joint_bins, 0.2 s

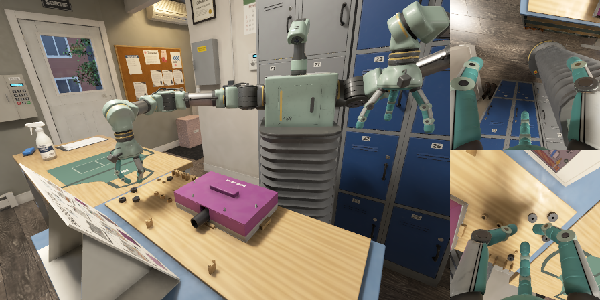R joints 101 77 -103 80 -121 108 -100, 429 -584 113, 0 1 -100, -37 -93 -1, 32, tips 0 -24 147, 21 12 147, -21 12 147. L joints 127 52 -97 127 -97 116 -41, 343 223 288, 0 0 -100, 21 -98 0, 142, tips 0 82 147, 71 -41 147, -71 -41 147. Torso joints 367. Base. Camera 1006 -72 445, -91 -25 -34, -24 97 -7

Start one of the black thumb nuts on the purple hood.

117 126 120 119 143 102 125 57 128 128 128 128 128 128 128 128 128 127 128 128 129 128 127 129 255 128 128 128 128 128 128 128 128 128 129 128 128 128
